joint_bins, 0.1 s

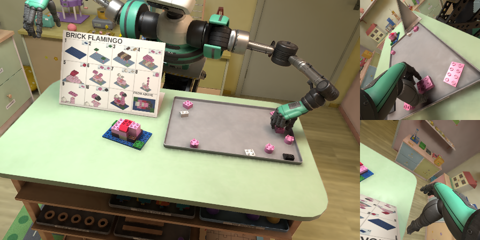R joints 17 114 31 103 107 -78 24, 497 -359 1106, 0 0 -100, 100 0 0, 96, tips 15 -12 123, 21 106 124, 4 106 125, -13 107 122, -28 104 102. L joints 135 101 -114 79 120 -98 -95, 372 552 827, 0 1 -100, -21 98 1, 25, tips 15 -18 124, 15 -73 126, 6 -44 74, -10 -40 66, -21 -39 60. Torso joints 124. Base. Camera 1286 357 1499, -75 -18 -63, -29 95 7

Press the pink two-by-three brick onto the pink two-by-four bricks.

128 128 128 128 128 128 128 255 128 128 128 128 128 128 128 128 128 128 128 128 128 128 128 128 128 128 128 128 128 128 51 128 127 128 128 129 128 128 128 128 128 128 128 128 128 128 128 128 128 128
